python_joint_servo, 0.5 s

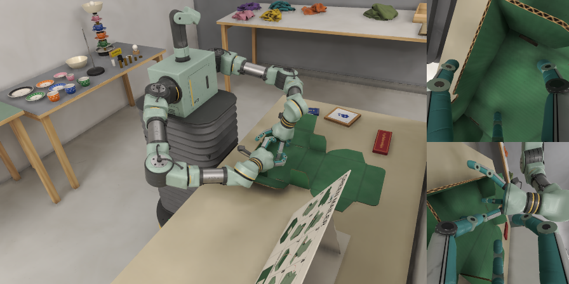R joints 70 53 -85 94 -35 54 121, 506 -103 113, 4 98 -21, 73 12 68, 59, tips 0 -38 147, 32 19 146, -32 19 146. L joints 81 11 -83 78 -124 125 87, 455 8 31, -36 -1 -93, 44 88 -18, 142, tips 0 82 146, 71 -41 147, -69 -41 147. Torso joints 252. Base. Camera 905 -1035 878, -49 66 -58, 84 54 -8
right.servo_j([1.226, 0.923, -1.476, 1.632, -0.606, 0.934, 2.105])
right.gripper.move(0.059)
right.move_thumb(0.000, -0.038, 0.147)
right.move_index(0.032, 0.019, 0.146)
right.move_middle(-0.032, 0.019, 0.146)
left.servo_j([1.408, 0.186, -1.448, 1.360, -2.167, 2.188, 1.514])
left.gripper.move(0.142)
left.move_thumb(0.000, 0.082, 0.146)
left.move_index(0.071, -0.041, 0.147)
left.move_middle(-0.069, -0.041, 0.147)
torso.move(0.252)
base.move(0.000, 0.000, 0.000)

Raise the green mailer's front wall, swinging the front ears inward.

right.servo_j([1.200, 0.922, -1.461, 1.629, -0.594, 0.932, 2.070])
right.gripper.move(0.062)
right.move_thumb(0.000, -0.042, 0.147)
left.servo_j([1.350, 0.257, -1.428, 1.695, -2.394, 2.083, 1.803])
left.move_thumb(0.000, 0.085, 0.146)
left.move_index(0.070, -0.040, 0.147)
left.move_middle(-0.069, -0.034, 0.149)
